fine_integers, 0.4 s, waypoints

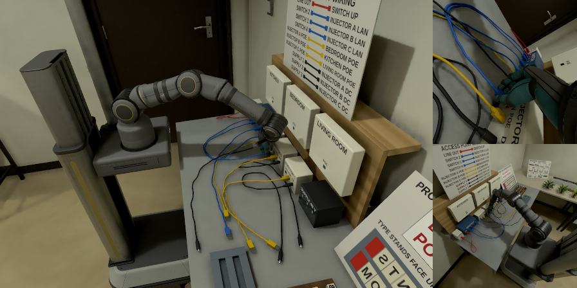R 553 -113 793, 13 0 -99, -4 100 -1, 10, tips 13 28 105, 20 51 106, 5 51 106. Base. Camera 263 -939 1455, 9 81 -58, 98 -16 -7
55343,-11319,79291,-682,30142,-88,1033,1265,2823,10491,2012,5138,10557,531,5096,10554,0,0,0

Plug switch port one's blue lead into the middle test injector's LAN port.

56006,-11364,79293,-679,30129,-91,0,1270,3750,10254,1892,4657,10416,492,4510,10333,26,41,0
